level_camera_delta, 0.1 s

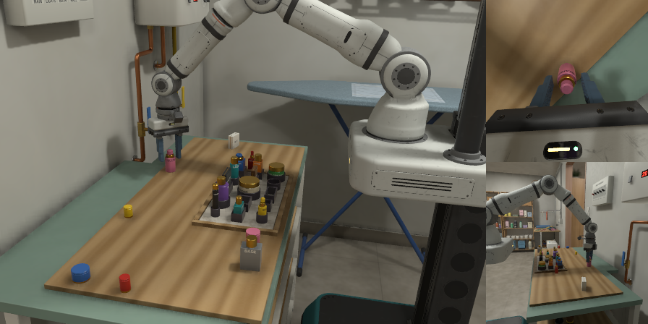R -212 483 1261, 0 100 0, -84 0 -54, 45. Base. Camera 544, 1 37 93, 100 -2 0

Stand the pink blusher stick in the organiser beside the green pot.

R500509500500500500482 B500500500
